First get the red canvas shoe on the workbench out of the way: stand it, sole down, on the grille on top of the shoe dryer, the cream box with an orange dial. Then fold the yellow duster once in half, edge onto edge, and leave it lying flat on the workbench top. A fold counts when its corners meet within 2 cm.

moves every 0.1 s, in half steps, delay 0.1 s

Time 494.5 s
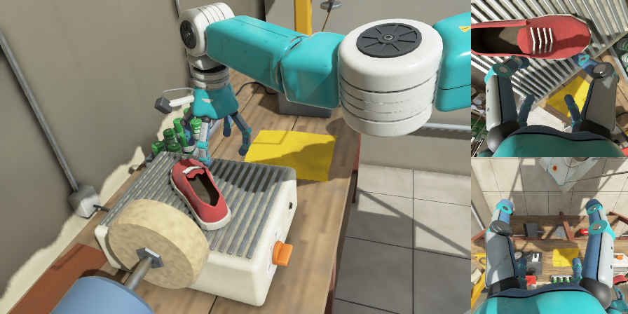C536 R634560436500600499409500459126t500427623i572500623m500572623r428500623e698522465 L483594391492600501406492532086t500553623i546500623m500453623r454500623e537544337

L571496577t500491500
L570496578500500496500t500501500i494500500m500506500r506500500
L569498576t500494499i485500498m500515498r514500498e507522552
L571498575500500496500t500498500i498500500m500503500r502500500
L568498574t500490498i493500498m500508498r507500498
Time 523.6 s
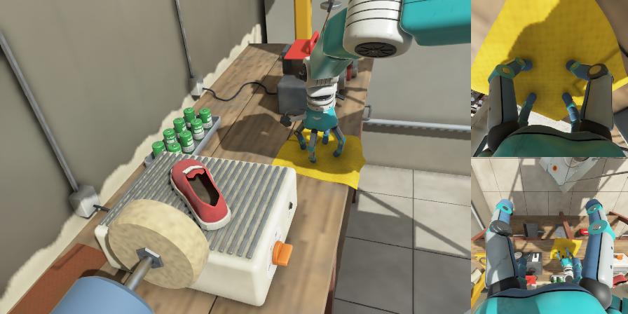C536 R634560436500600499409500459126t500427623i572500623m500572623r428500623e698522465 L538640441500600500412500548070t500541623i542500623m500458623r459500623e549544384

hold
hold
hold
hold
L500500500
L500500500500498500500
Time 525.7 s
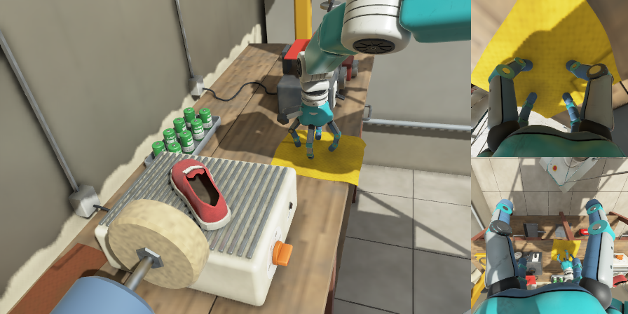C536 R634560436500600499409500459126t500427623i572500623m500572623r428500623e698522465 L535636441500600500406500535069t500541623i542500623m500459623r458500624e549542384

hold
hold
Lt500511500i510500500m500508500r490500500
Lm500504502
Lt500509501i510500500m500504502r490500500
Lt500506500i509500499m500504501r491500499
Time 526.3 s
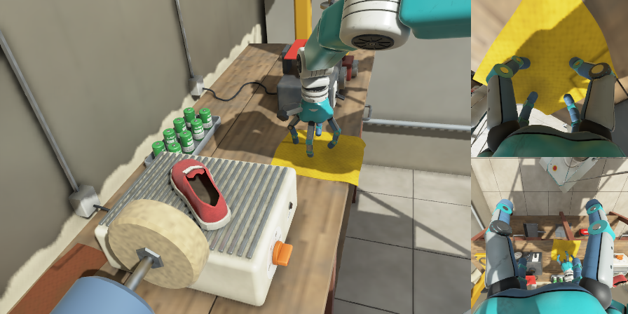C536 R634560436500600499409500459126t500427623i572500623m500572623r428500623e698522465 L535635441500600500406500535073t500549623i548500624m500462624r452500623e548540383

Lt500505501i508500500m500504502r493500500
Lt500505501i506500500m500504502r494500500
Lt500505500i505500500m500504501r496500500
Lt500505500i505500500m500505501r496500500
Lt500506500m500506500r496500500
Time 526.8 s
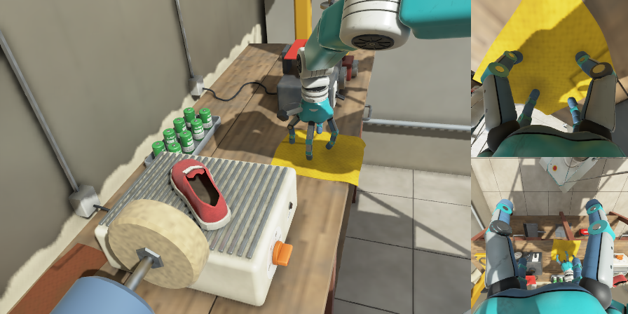C536 R634560436500600499409500459126t500427623i572500623m500572623r428500623e698522465 L535635441500600500406500535078t500558624i559500623m500467627r442500623e548540383

Lm500506500
Lt500505500m500507499r497500500
Lt500505499m500507499
L504496498501500502500t500506499m500507499
L512496492504500509500t500505499m500507499
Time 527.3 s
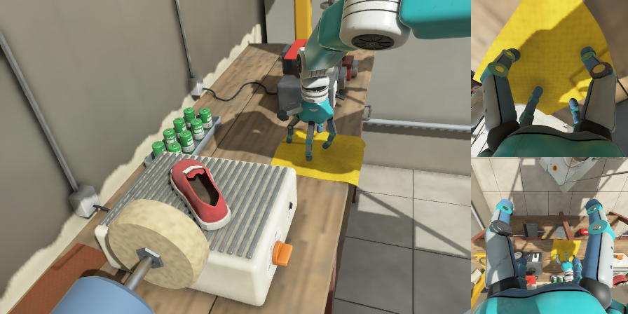C536 R634560436500600499409500459126t500427623i572500623m500572623r428500623e698522465 L535635441500600500406500535077t500566624i562500623m500475626r438500623e548540383

L521496488506500517500m500507499
L534496482509500524500m500507499
L543494478512500530500m500507498
L546494476513500532500m500507498
L546496476513500532500m500507498
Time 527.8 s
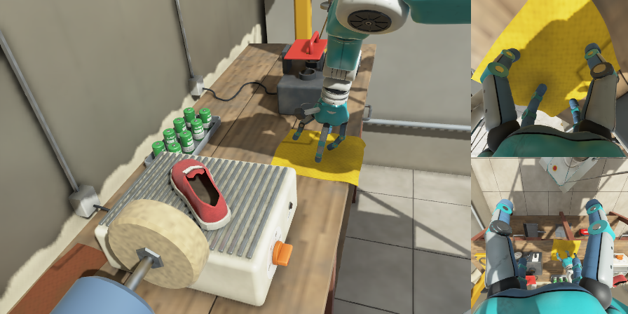C536 R634560436500600499409500459126t500427623i572500623m500572623r428500623e698522465 L541634438482598506408481535072t500571623i562500623m500485625r437500623e547532383

L544496477513500533500m500507498
L543496480513498533500m500507498e516504525
L545496479513498533500m500505498
L546496481513500533500e517534523
L545494483515500533500e518546520
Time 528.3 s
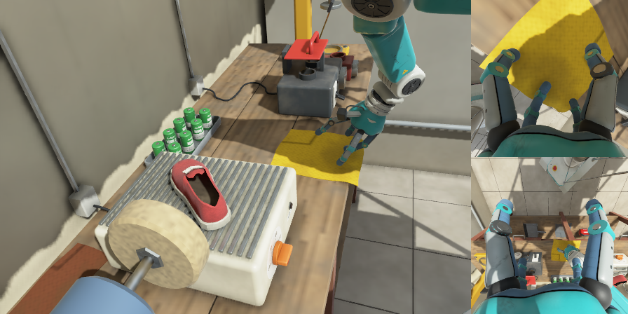C536 R634560436500600499409500459126t500427623i572500623m500572623r428500623e698523465 L553634433452586517419449531063t500571623i562500623m500495622r437500623e551531389

L543500480515500533500
L543506480513500533500
L542516482513500533500
L537538485513500533500
L531558486513500532500
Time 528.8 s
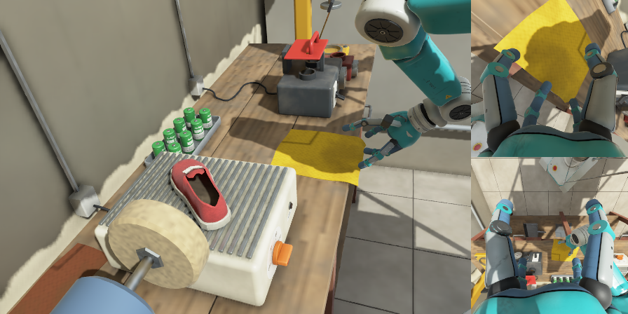C536 R634560436500600499409500459126t500427623i572500623m500572623r428500623e698522465 L564635428429565527440424523062t500571623i562500623m500496621r437500623e560545396

L524572489511500528500
L512572497509500524500e565590503
L486548507507500514500
L458520515503500505500
L454504515
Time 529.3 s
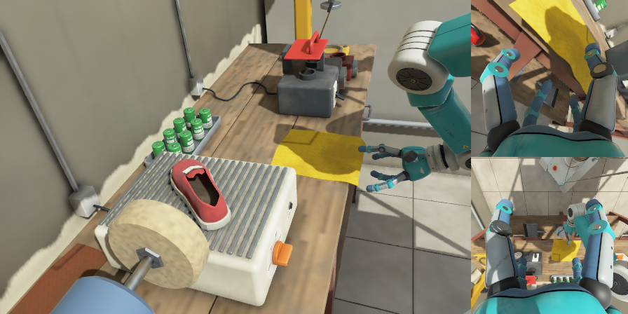C536 R634560436500600499409500459126t500427623i572500623m500572623r428500623e698522465 L568652427415543532460410515062t500571623i562500623m500496621r437500623e575568399

L469494510
L485482505
L494472501
L497468499
L499468498
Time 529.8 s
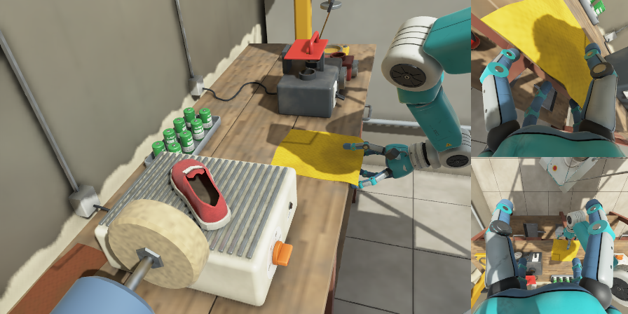C536 R634560436500600499409500459126t500427623i572500623m500572623r428500623e698522465 L560650430415543532460410515062t500571623i563500623m500496621r437500623e571564398

L499468498
L497470499501502502500
L494472501501506502500i501500499
L490476502500510500500
L494486501i499500500
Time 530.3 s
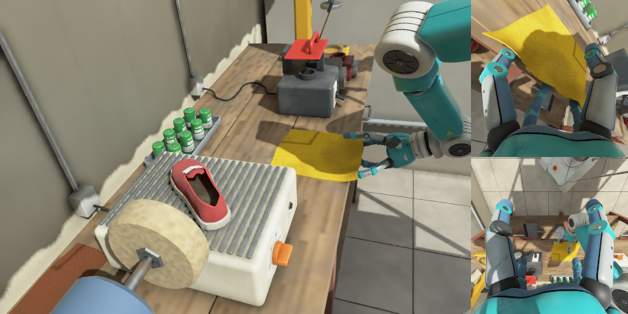C536 R634560436500600499409500459126t500427623i572500623m500572623r428500623e698522465 L560642430416542533461409515062t500571623i564500623m500496621r437500623e568558399

hold
hold
L499498498
hold
hold
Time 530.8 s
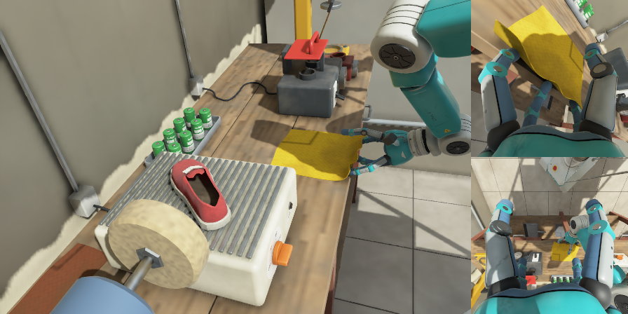C536 R634560436500600499409500459126t500427623i572500623m500572623r428500623e698522465 L559640430417543536461410516062t500571623i563500623m500496621r437500623e566556399

hold
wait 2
Lt500498500
Lt500487503
Lt500481504
Lt500480503
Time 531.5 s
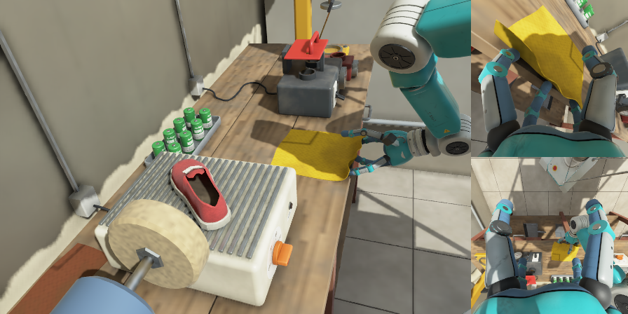C536 R634560436500600499409500459126t500427623i572500623m500572623r428500623e698522465 L559640430417543536461410516054t500564625i563500623m500496621r437500623e566556399

Lt500480501
Lt500482500
Lt500485500
Lt500487500
Lt500488499
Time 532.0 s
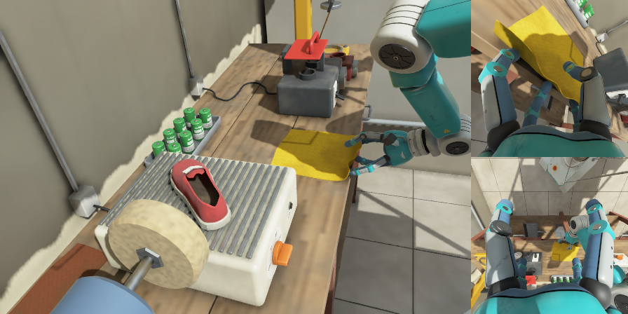C536 R634560436500600499409500459126t500427623i572500623m500572623r428500623e698522465 L559641430417543536461410516025t500535627i563500623m500496621r437500623e566556399

Lt500488499
Lt500488498
Lt500488498
Lt500488497
L502496499t500488497
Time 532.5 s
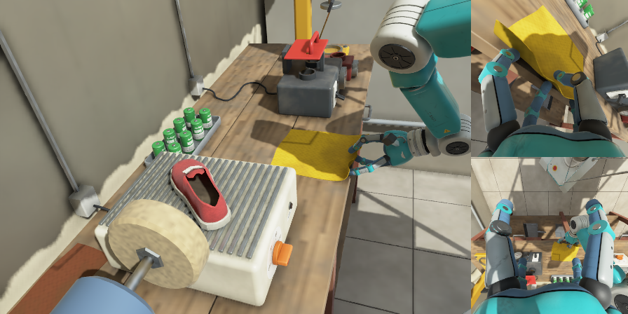C536 R634560436500600499409500459126t500427623i572500623m500572623r428500623e698522465 L559640430417543536461410516007t500516624i563500623m500496621r437500623e566556399

Lt500488496
Lt500489495
hold
Lt500492496
hold
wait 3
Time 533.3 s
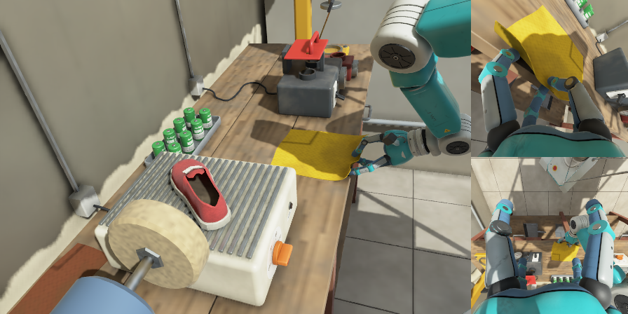C536 R634560436500600499409500459126t500427623i572500623m500572623r428500623e698522465 L559640430417543536461410516000t500505622i563500623m500493623r437500623e566556399

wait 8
L500494500
L496482500495500494500
L489470501486500484500e475448498
L486464502484500481500
L486464502484500481500e466446483
L492476502490500487500e474468483
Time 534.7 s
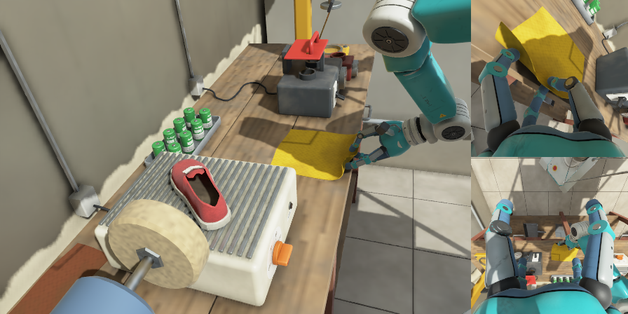C536 R634560436500600499409500459126t500427623i572500623m500572623r428500623e698522465 L557636431421553532452415523000t500505622i563500623m500493623r437500623e562547398

hold
hold
hold
hold
L484488503507498506500
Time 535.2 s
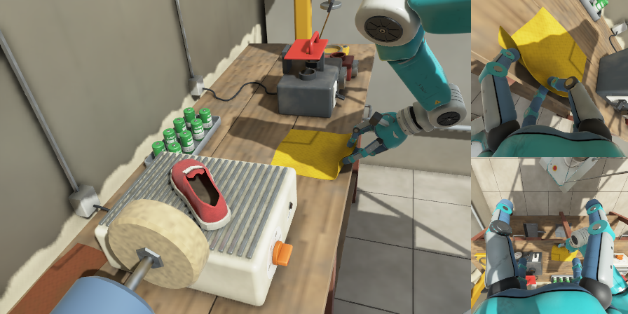C536 R634560436500600499409500459126t500427623i572500623m500572623r428500623e698522465 L556633431425559530448419527000t500505622i563500623m500493623r437500623e558543396

L463480511511498510500
L441474516516498515500
L427468523518498516500
L417474530516494506500
L413486536509490496500
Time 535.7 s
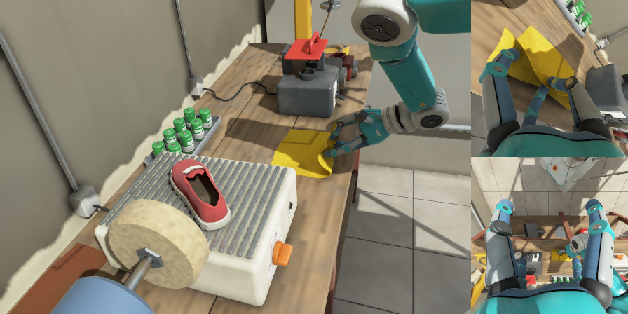C536 R634560436500600499409500459126t500427623i572500623m500572623r428500623e698522465 L544628435419547534456412517000t500505622i563500623m500492623r437500623e556541393

L419506536499494485500e487486486
L431524532492500477500
L449534528484508476500
L465540519483512477500
L477534513485512483500
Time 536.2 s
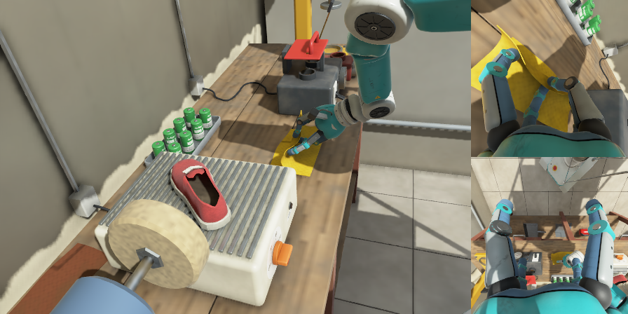C536 R634560436500600499409500459126t500427623i572500623m500572623r428500623e698522465 L524632444425559531443419518000t500505622i563500623m500492623r437500623e552539389

L485522509490508489500
L494510505495504494500
hold
hold
hold
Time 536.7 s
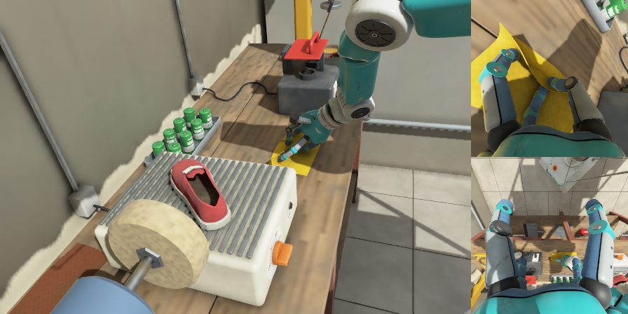C536 R634560436500600499409500459126t500427623i572500623m500572623r428500623e698522465 L520638447434569530437427528000t500505622i563500623m500492623r437500623e552542389

hold
hold
L501498497
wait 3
Lt500506499
hold
Lt500506499
Lt500509501
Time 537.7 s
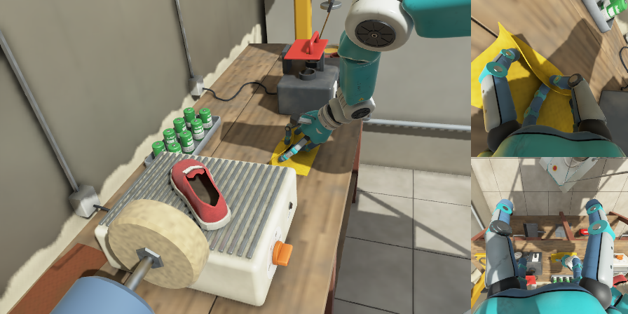C536 R634560436500600499409500459126t500427623i572500623m500572623r428500623e698522465 L520638446434569530437427528001t500510621i563500623m500495622r437500623e552542389

Lt500510502
Lt500511502
Lt500512502
Lt500512502
Lt500512501
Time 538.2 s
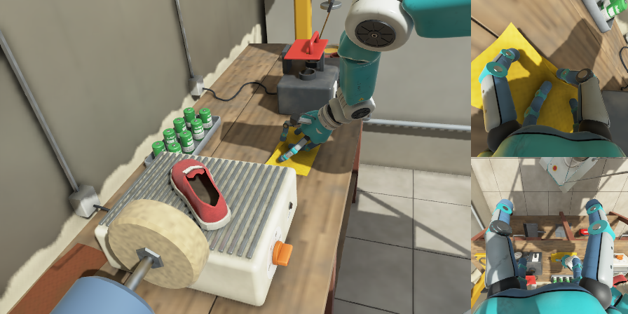C536 R634560436500600499409500459126t500427623i572500623m500572623r428500623e698522465 L520638446434569530437427528016t500526624i563500623m500496621r437500623e552542389

Lt500511500
Lt500511500
Lt500511499
L499494498t500510499
L488486503
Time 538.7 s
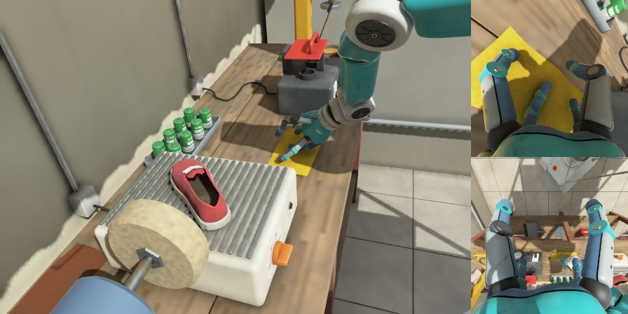C536 R634560436500600499409500459126t500427623i572500623m500572623r428500623e698522465 L520638446434569530437427528034t500543624i563500623m500496621r437500623e552542389

L479472508
L479454508
L486436504e490448493
L506424495
L530420484
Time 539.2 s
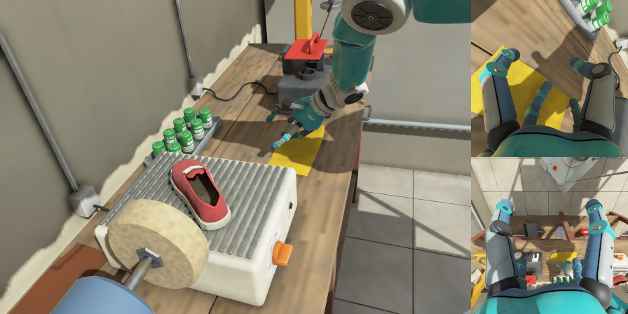C536 R634560436500600499409500459126t500427623i572500623m500572623r428500623e698522465 L516627448434569530437427528038t500548623i563500623m500496621r437500623e551535388

L553432473
L570446465
L578456463e490474478
L578456463
L577458462
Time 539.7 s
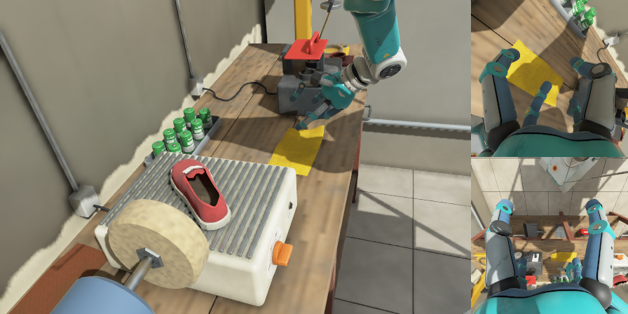C536 R634560436500600499409500459126t500427623i572500623m500572623r428500623e698522465 L533612440434569530437427528038t500548623i563500623m500496621r437500623e547521382

L574458465
L567464469
L558468473e509482509
L544476477e510484511
L531482486
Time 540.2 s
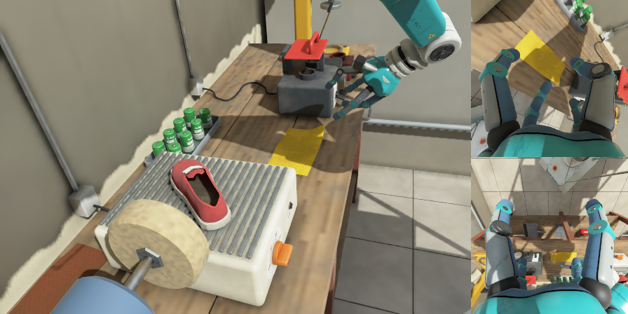C536 R634560436500600499409500459126t500427623i572500623m500572623r428500623e698522465 L551602432434569530437427528038t500548623i563500623m500496621r437500623e548515381

L516490492
hold
hold
L491510509496500497500
L481524520493498494500
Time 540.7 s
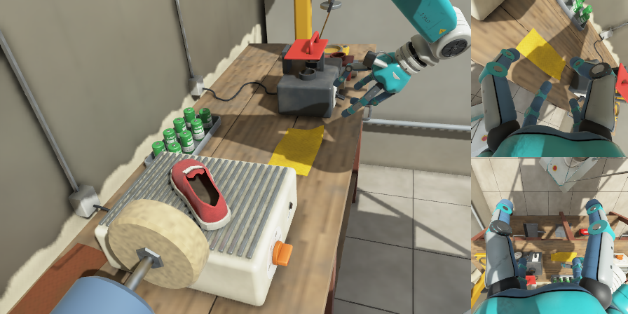C536 R634560436500600499409500459126t500427623i572500623m500572623r428500623e698522465 L554601431434569530437428528038t500548623i563500623m500496621r437500623e549514382

L470540530490498489500
L461552538489498485500
L455558545486496484500
L454562548485496483500e513538527
L460568541488498484500e516544530
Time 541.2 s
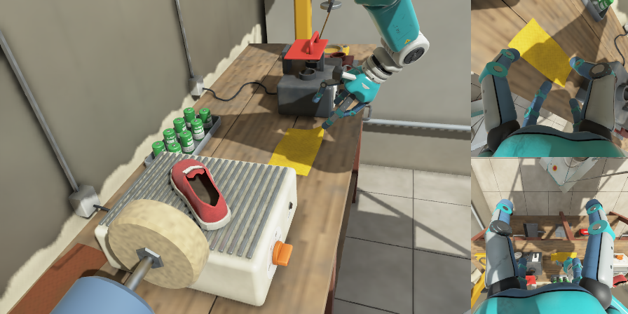C536 R634560436500600499409500459126t500427623i572500623m500572623r428500623e698522465 L544615441442579520428439533038t500548623i563500623m500496621r437500623e549521385

L464572532490498489500
L476566520495498494500
L488556508
L499542498
L507528497
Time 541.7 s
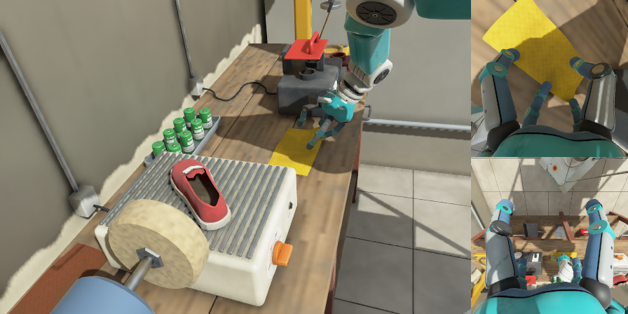C536 R634560436500600499409500459126t500427623i572500623m500572623r428500623e698522465 L537633447448585514423447536038t500548623i563500623m500496621r437500623e553534391

L511520495
L513518494
L508510494
L503496496
L501478497
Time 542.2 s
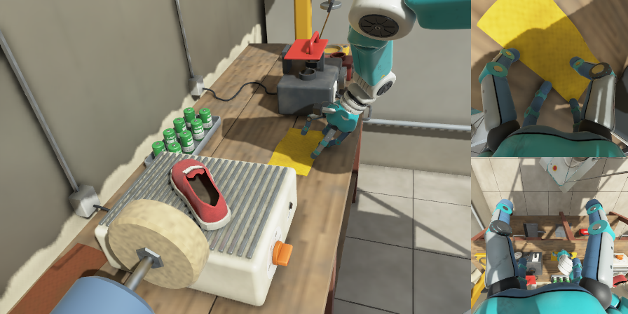C536 R634560436500600499409500459126t500427623i572500623m500572623r428500623e698522465 L539639446448584514423447536038t500548623i563500623m500496621r437500623e555539392

L502460499
L505440496e489454492
L511426490e488442488
Re500502500 L527422483e489440485
L543426473e493442486
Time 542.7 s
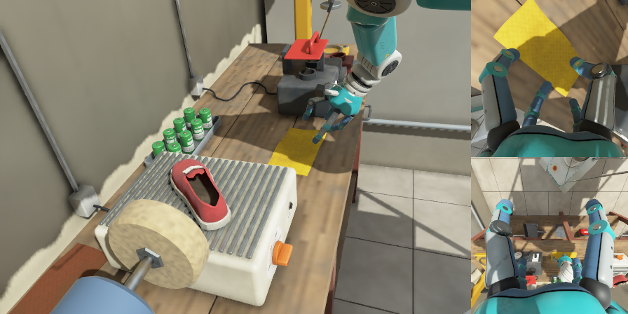C536 R634560436500600499409500459126t500427623i572500623m500572623r428500623e698522465 L541625445448584514423447535038t500548623i563500623m500496621r437500623e552530390

L555434467
L560440463
L559444466
L553450466
L542460476
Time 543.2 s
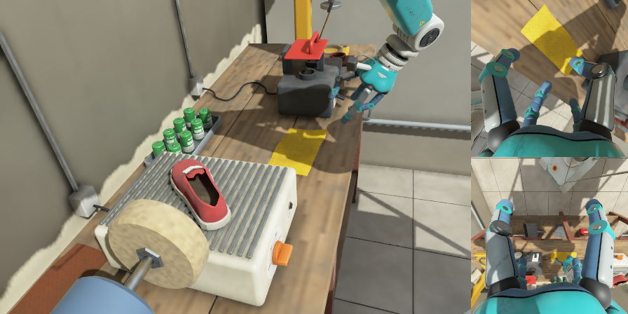C536 R634560436500600499409500459126t500427623i572500623m500572623r428500623e698523465 L556608437448584514423447536038t500548623i563500623m500496621r437500623e551516386

L528472485
L515486491
L505494496
hold
hold
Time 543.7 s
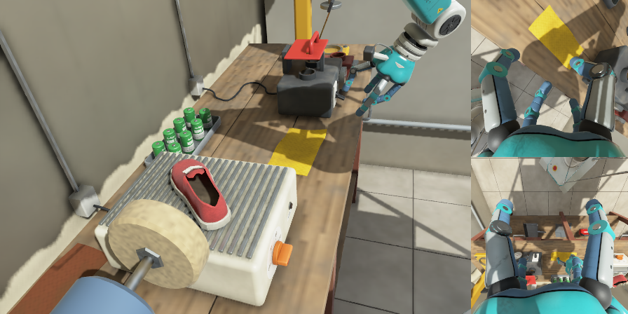C536 R634560436500600499409500459126t500427623i572500623m500572623r428500623e698523465 L562604434449585514423447536038t500548623i563500623m500496621r437500623e551512386

hold
hold
hold
hold
hold
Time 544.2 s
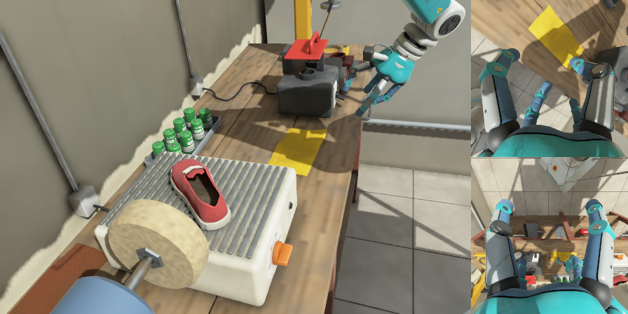C536 R634560436500600499409500459126t500427623i572500623m500572623r428500623e698523465 L561604434449585514423447536038t500548623i563500623m500496621r437500623e551512385

hold
hold
hold
hold
hold
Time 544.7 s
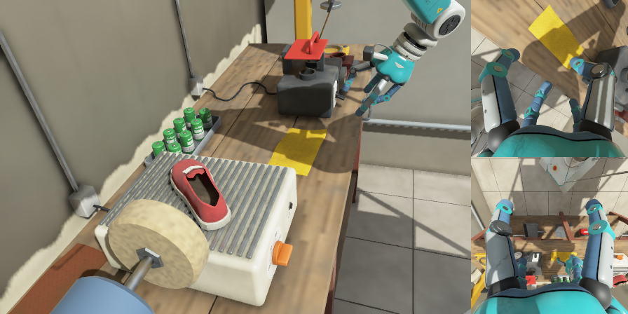C536 R634560436500600499409500459126t500427623i572500623m500572623r428500623e698523465 L561604434449585514423447536038t500548623i563500623m500496621r437500623e551512385

done
